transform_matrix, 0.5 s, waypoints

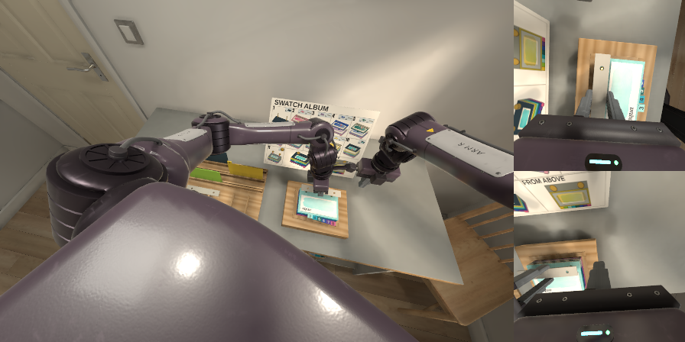R 595 -58 153, 1 0 -100, 45 -89 0, 0. L 507 49 108, 12 -23 -97, -89 -45 0, 26. Base. Head 39 58. Camera 112 44 752, 41 33 -85, 62 -78 0
right matrix: 0.894 0.449 0.007 0.595 0.449 -0.894 -0.002 -0.058 0.006 0.004 -1.000 0.153; gripper: 0.000
left matrix: 0.437 -0.892 0.116 0.507 -0.861 -0.452 -0.233 0.049 0.260 0.002 -0.966 0.108; gripper: 0.026
base: 0.000 0.000 0.000
head: 0.674 1.014

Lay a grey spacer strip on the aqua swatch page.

right matrix: 0.894 0.449 0.007 0.595 0.449 -0.894 -0.002 -0.058 0.005 0.005 -1.000 0.153
left matrix: 0.437 -0.892 0.116 0.507 -0.861 -0.452 -0.234 0.049 0.261 0.002 -0.965 0.102; gripper: 0.000
